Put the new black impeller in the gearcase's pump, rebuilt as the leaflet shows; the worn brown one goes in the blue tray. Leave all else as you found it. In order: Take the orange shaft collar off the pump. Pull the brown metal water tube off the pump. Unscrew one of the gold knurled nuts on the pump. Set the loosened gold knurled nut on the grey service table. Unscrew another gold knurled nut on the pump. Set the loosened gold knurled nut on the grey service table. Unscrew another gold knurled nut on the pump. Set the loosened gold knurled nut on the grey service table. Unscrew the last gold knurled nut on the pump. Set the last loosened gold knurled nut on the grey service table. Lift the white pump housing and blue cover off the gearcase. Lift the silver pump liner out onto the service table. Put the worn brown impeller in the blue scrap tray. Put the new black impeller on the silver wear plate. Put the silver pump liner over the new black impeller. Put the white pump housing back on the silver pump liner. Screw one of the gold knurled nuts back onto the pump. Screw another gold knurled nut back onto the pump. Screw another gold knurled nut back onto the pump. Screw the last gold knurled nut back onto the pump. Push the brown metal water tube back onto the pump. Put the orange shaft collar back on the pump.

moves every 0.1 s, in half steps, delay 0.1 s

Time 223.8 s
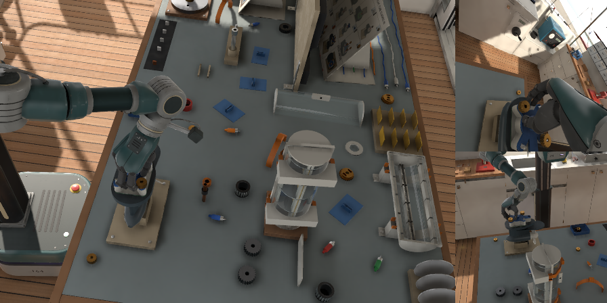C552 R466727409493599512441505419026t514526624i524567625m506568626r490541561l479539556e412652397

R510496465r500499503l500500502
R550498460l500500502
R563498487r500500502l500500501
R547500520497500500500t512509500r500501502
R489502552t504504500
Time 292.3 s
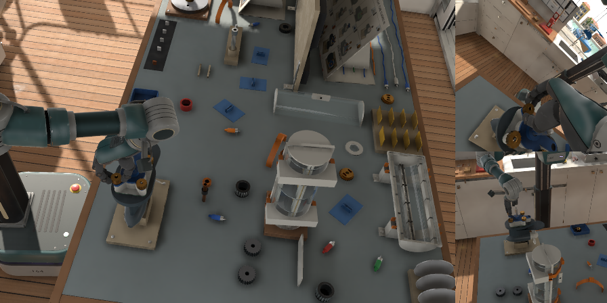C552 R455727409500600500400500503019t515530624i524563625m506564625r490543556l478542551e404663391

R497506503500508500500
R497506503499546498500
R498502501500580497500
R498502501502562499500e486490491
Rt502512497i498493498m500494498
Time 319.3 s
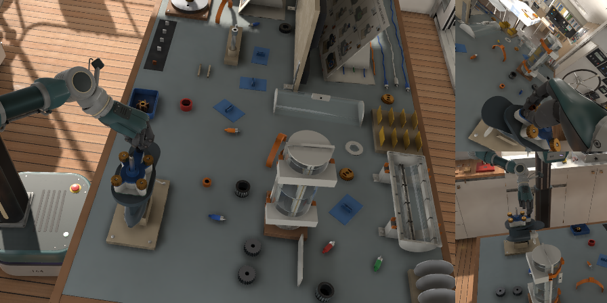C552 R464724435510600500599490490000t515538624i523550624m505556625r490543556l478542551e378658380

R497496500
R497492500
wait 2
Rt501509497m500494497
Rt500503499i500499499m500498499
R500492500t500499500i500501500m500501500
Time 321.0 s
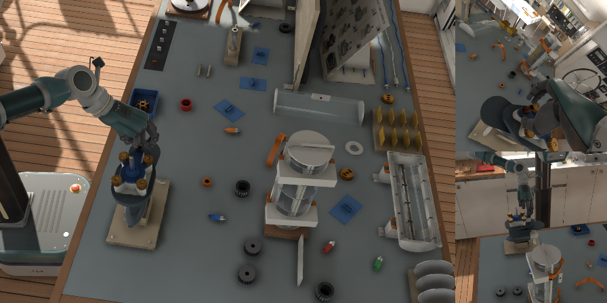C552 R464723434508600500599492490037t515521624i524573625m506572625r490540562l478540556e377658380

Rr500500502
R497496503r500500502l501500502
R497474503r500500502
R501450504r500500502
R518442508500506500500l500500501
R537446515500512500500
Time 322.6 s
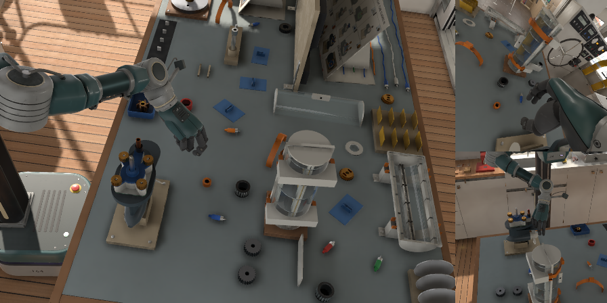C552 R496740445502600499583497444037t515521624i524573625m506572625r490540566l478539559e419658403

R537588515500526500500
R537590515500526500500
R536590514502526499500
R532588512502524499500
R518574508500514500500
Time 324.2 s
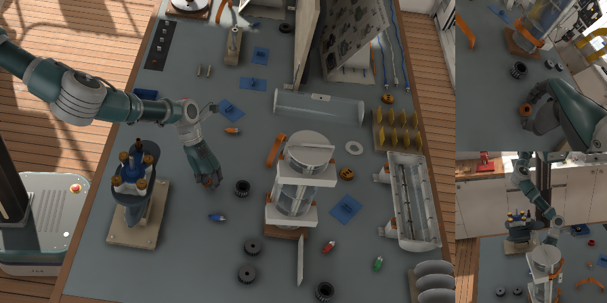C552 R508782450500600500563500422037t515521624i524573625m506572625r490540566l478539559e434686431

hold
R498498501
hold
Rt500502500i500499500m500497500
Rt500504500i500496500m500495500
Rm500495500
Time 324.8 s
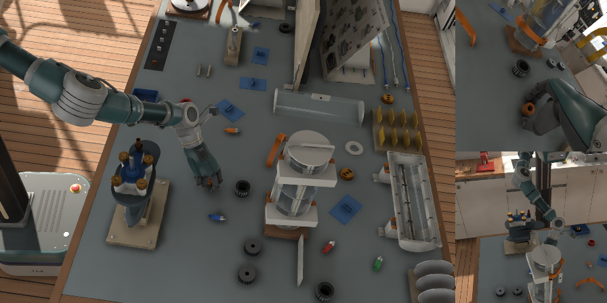C552 R508784450500600500563500422035t515522624i524572625m506571625r490540566l478539559e434687432

Rt500504500i500496500m500495499
Rt500504500i500497500m500495499
Ri500496500m500495500
Rt500504500m500496500
Rt500499500i500497500m500501500
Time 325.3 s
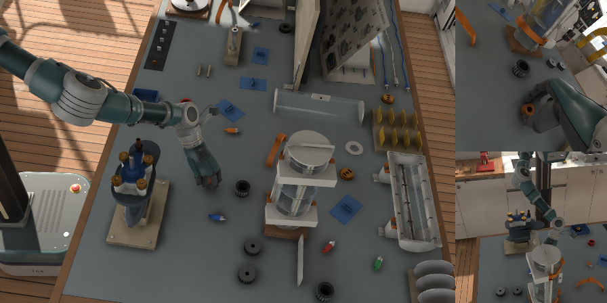C552 R508784450500600500563500422023t515527624i524566625m506564625r490540566l478539559e434687432

Ri500497501
Ri500496501
Ri500495500
Ri500493499
Rt500503500i500497499
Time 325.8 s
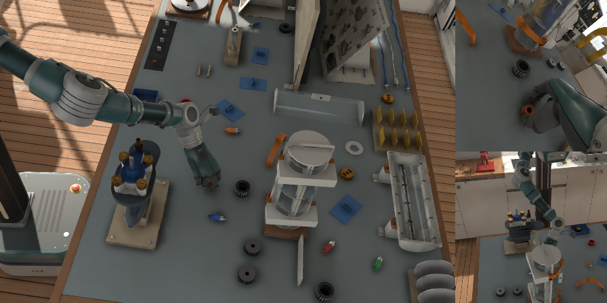C552 R508784450500600500563500422023t515525624i524561626m506565625r490540566l478539559e434687432

Rt500509498i499497499m500497499r500500499l501500499
Rt501514497i499496498m500495498r500500497l501500497
Rt502514497i498494498
R497494503i498492497m500495498r500500497
R496472501t502509498i499492498m500496499r500500497l500500498
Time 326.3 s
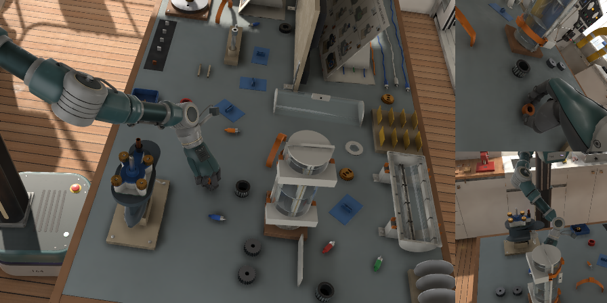C552 R508784450500600500563500422019t515529624i524561626m507564624r490540563l479540556e434687432

R496444498l500500498
R485422492i499493498r500500497l500501498
R474408485r500500497l500501498e486436444
R463402479e477432437
R459404477t502512497i498492498m499496499r500501498l500501498e474438440
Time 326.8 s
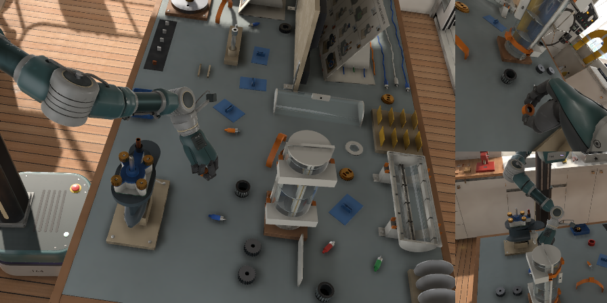C552 R505766447501600500563500423019t515528624i524560626m507563625r490540559l479540553e433676423

R458406476501502502500t502513496i498492497m499495498r500501498l500501498
R459404474t503514496i498491497
R461402476r500501499
R459404477
R458404476
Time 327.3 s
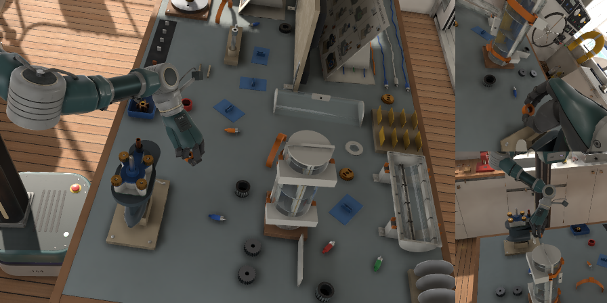C552 R495740440501600500563500422018t515528624i524560626m506563624r490541557l478542551e423661407

R458404476r499501499
R455406473
R451412468
R439430460
R424452452
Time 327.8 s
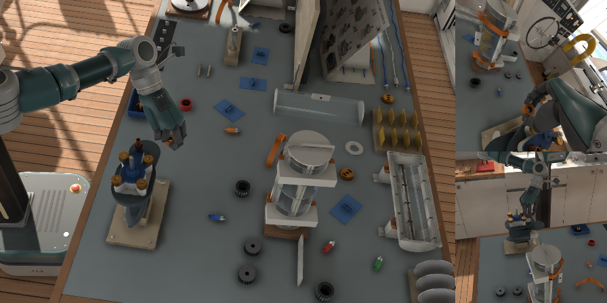C552 R483715431501600500563499423018t515528624i524560626m506562624r490542556l478542551e409652395

R416474446501500502500e406504449
R417492447
R436508460t501511497i499492497m500497499r500501500
R458514476t501509498i499493498
R481510490m500498499
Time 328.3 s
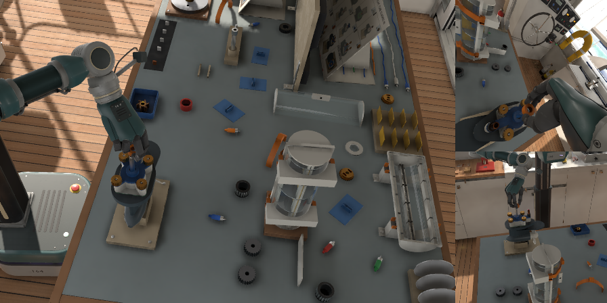C552 R464711418501600500563500423018t515528624i524560626m506563624r490543556l478542551e386654383

hold
hold
hold
R498498504
R501502504
R501510504
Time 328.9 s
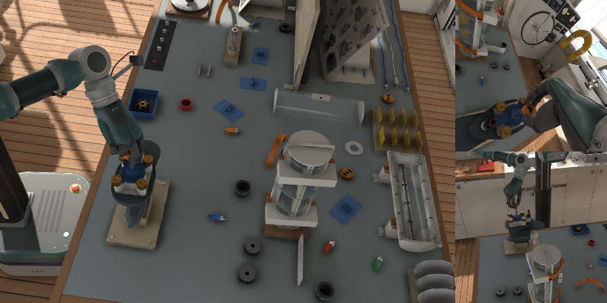C552 R463712417500600500563500423019t515528624i524560626m506563624r490543556l478542551e384655382

R500516503
R497514503
R497512503
hold
hold
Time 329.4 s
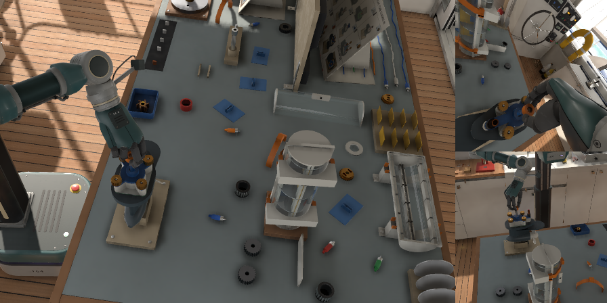C552 R463716417500600500563500423019t515528624i524560626m506563624r490543556l478542551e385656382

hold
R497516503
R497534503
R498538501
R497530503
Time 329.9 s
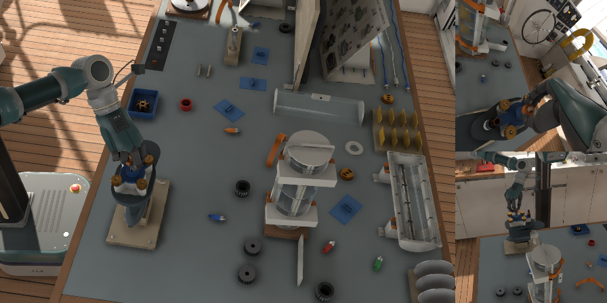C552 R463720417500600500563500423019t515528624i524560626m506563624r490543556l478542551e385656382

R497522503
R497514503
hold
hold
Rt503509498i498493498m500497500
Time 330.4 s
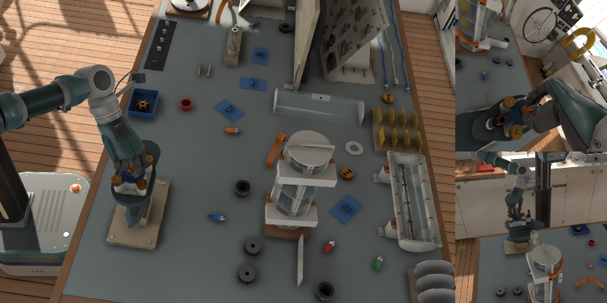C552 R463725417500600500563500423016t515530624i524559625m506563624r490543556l478542551e386658383

hold
R498500501t502506499i499495499
Rt499501500i500499500m500500499
Rt499499500i501501500m500501500
Rt499499500i500502500m500502500
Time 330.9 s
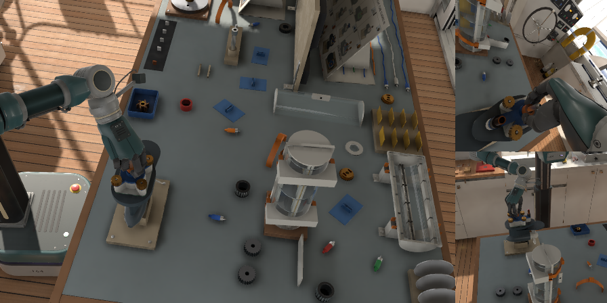C552 R463725417500600500563500423017t516529624i524559626m506562625r490543556l478542551e386658383

Rt499499500i500502500m500502500
R497498503t500498500i500502500m500503500
Rt500495499i500507499m500506499r500499501l500499501
Rt500494499i500510499m500507500r500500503l501498503
Rt500497500i500508500m500504501r500498506l501498505
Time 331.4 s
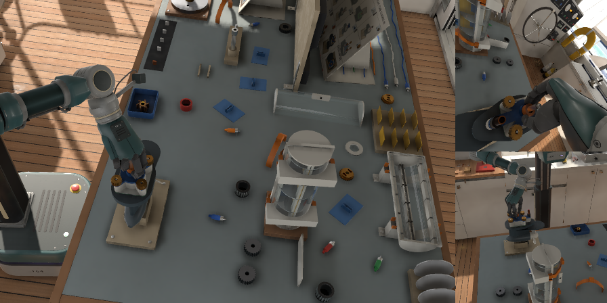C552 R463725417500600500563500423025t515525624i524564626m506567624r490543556l478541551e386658383

Rr500499503l500500504
Rr500497504l500500502
Rr500498504l500500502
R497496503
R497476503l500500502
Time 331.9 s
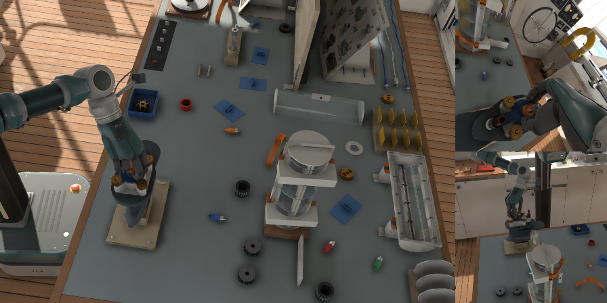C552 R463725417500600500563500423035t515522624i524572626m506571625r490539563l478540556e386658383

R498456501r500501501l500500502
R497444503r500501501
R494438505
R476436515
R454434524
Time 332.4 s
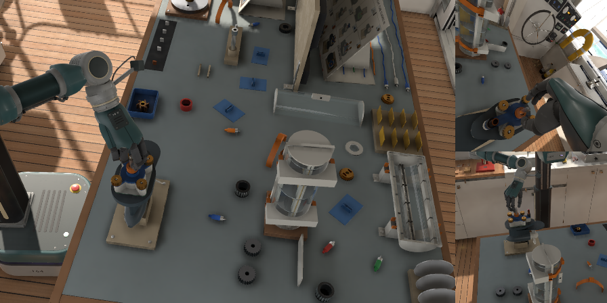C552 R463714417501600500563500423035t515522624i524572626m506571625r490540566l478539559e384656382

R443434529
R441438530
R450450525
R463464519
R481482511
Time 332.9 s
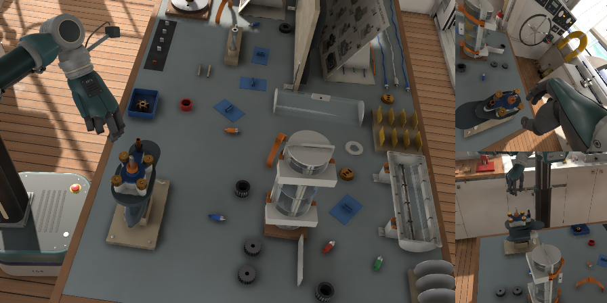C552 R449698423501600500563499423035t515522624i524572626m506571625r490540566l478539559e378655381

R492494507
hold
hold
hold
hold
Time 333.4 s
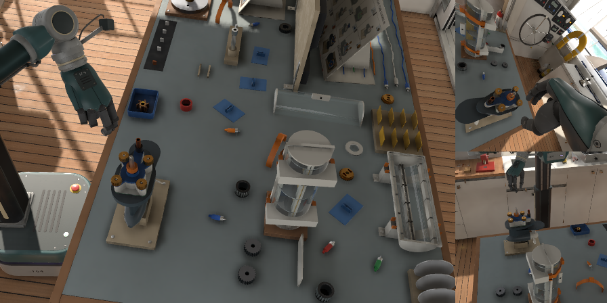C552 R447696424500600500563500423035t515522624i524572626m506571625r490540566l478539559e378655380

hold
hold
hold
hold
hold
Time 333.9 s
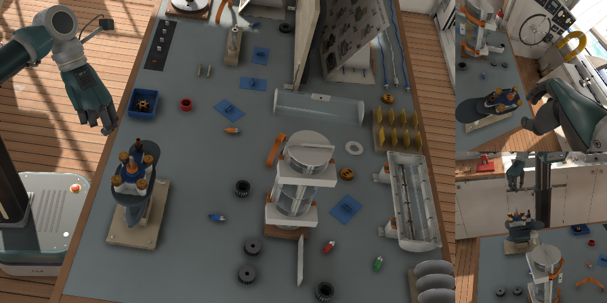C552 R447696424500600500563500423035t515522624i524572626m506571625r490540566l478539559e378655380

done
